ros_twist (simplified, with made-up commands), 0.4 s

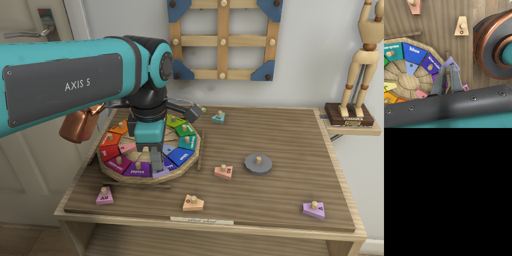R 534 -92 98, 0 0 -100, -98 -18 0, 11. Camera 81 -276 541, 78 18 -60, 20 -98 -4

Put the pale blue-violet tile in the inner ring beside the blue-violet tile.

twist: {linear: {x: 0.148, y: 0.064, z: -0.019}, angular: {x: -0.01, y: 0.01, z: 0.09}}
gripper: {position: 0.000}
